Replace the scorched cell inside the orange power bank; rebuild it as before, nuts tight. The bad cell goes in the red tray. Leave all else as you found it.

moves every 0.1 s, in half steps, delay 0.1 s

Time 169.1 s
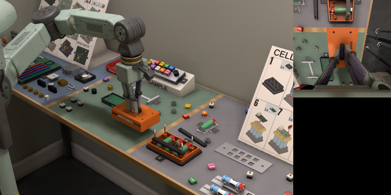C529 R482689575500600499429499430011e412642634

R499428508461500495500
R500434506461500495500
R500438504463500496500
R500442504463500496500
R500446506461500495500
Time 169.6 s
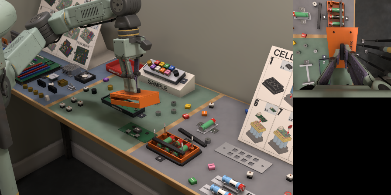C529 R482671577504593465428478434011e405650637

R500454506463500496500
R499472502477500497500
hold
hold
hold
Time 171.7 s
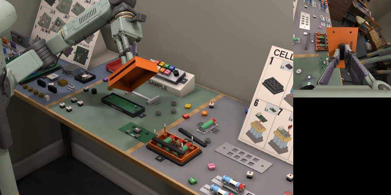C529 R480657580510560420426451454011e399669639

R462526530539500505500
R458536535536500506500
R456540536536500506500e456460508
R455548538539500505500e441450507
R455554538539502505500e437438503
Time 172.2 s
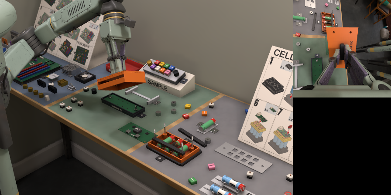C529 R469666589507584446428467439011e387657641

R456558536539500505500e438444499
R459558533537500504500e452460496
R463562528536500506500
R470562522536500506500
R476560516539500505500
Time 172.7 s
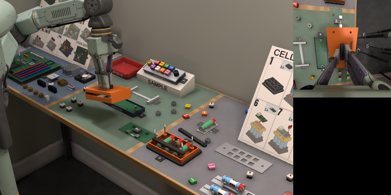C529 R458683598502598480429487431011e375647641

R483556510535500503500
R492550503521500502500
R497544501
R500536500
R500526500500500500500
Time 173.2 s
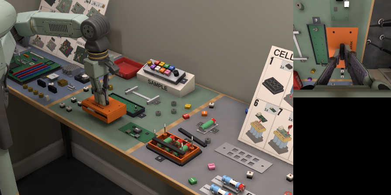C529 R455698600500600500429500429011e375647641

R500518500
R500512500
hold
hold
R500500500500500500515
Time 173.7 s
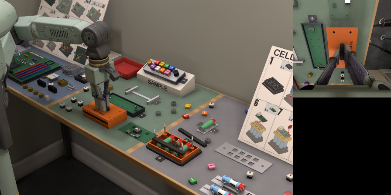C529 R455701600500600500429500429011e375648641

hold
hold
hold
hold
hold
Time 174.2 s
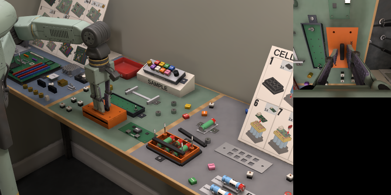C529 R455701600500600500429500429027e375648641

R500498500
R500480500
R503462497500500500497
R516462482
R534472464
R552480445
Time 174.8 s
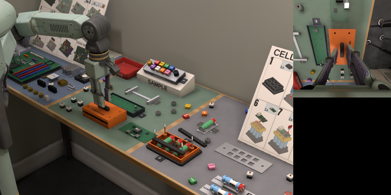C529 R457694597500600500429500430024e380643640

R567484430
R571488423
R573488419
R572492421
R572496421e602494461
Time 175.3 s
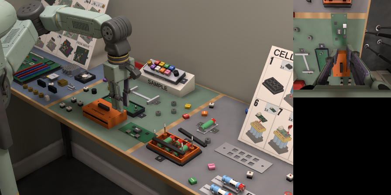C529 R476690577499600500429500430024e409637633

R574502422
R574504422
R571504425
R568504426
R560504436
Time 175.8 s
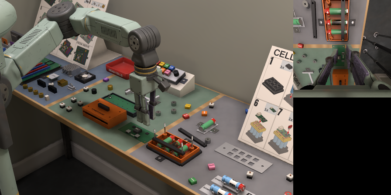C529 R495691556499600500429500429024e435636618

R550504449
R536502465
R521502478
R510502491
hold
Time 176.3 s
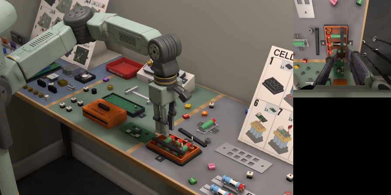C529 R506691545500600500429500429024e444636610

hold
R500508500
R500520500
R500538500
R500552500
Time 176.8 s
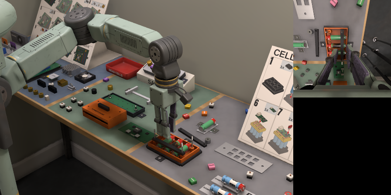C529 R506695545500600500429500429024e444638611

R500550500
R500538500
R500518500
hold
hold
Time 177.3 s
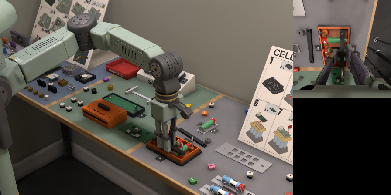C529 R506704545500600500429500429024e445642611

R500500500500500500476
hold
hold
hold
hold
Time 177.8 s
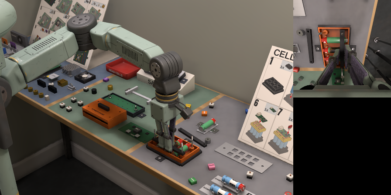C529 R506704545500600500429500429012e445642611

hold
hold
hold
R500494500
R500488500
R500482500
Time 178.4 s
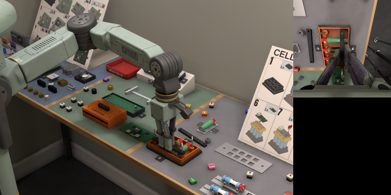C529 R506703545500600500429500429011e444641611

R500480500
R499486502
hold
R500500500
hold
R500498500
R500480500
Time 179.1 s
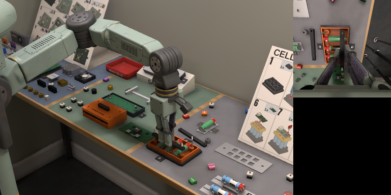C529 R506700545500600500429500429011e444640611

R500462500
R500452500
R499452502
R496466516
R494482532
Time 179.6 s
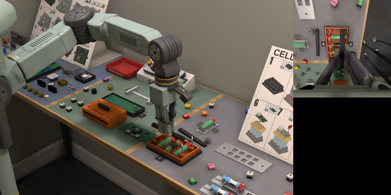C529 R506689545500600500429500429011e442635611

R489496556
R485504576
R482510590
R480510595
R480510595e443518546
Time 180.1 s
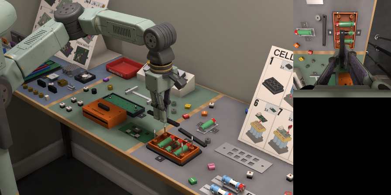C529 R502690564500600500429500429011e430636622

R479516591
R485540570
R491564544
R495572524
R497564512
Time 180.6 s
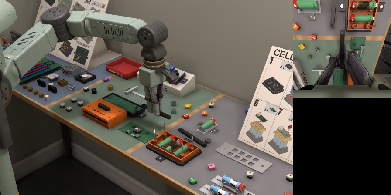C529 R498700583500600500429500429011e421644630

R498548506
R499536502
R500518500
hold
hold
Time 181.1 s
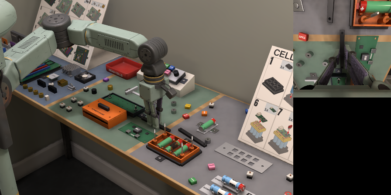C529 R497710584500600500429500429011e420648631

R501500498500500500512
hold
R500500500
hold
hold
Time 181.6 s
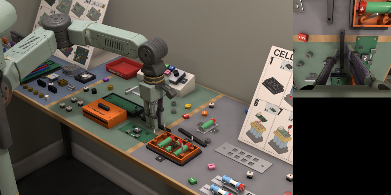C529 R497710584500600500429500429024e420648631

hold
R500492500
R500476500
R502462494502518501496
R506454485503548503500
R512446470505568504500
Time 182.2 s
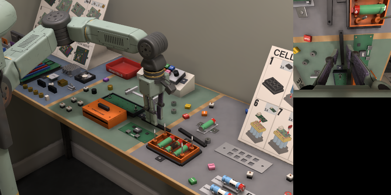C529 R498703582499600501419500442020e422644629

R516436455507576503500
R523442436507576503500
R529468421508576501500
R531490416506574500500
R529498417507576498500
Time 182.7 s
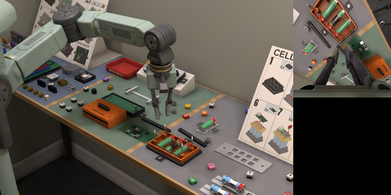C529 R505692564501600508401500510020e436638618

R524498428507574498500
R520498439508574497500
R516500455504566495500
R511500472501552498500
R506500485500532500500
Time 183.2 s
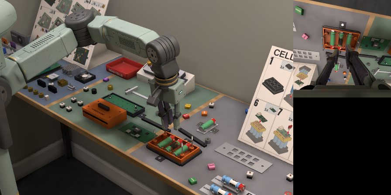C529 R510691550509599511425500567020e444639611

R502500494500514500500
hold
hold
hold
R498510499
R498520499
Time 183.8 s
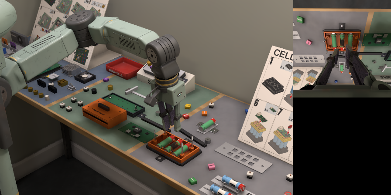C529 R510691549510599510430500571020e444639611

R500528500
R500532500e502524505
R500534500
R500536500
R500536500
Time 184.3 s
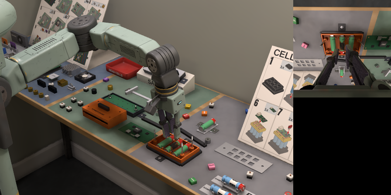C529 R510700549510599510430500571020e445644611

R500536500
R500530500
R500520500
R500510500
hold
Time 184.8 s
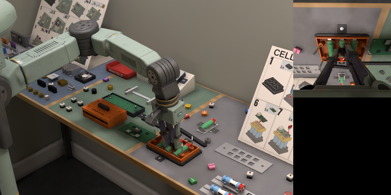C529 R510707549510599510430500571020e445648612

hold
R500500500500500500488
hold
hold
hold
hold
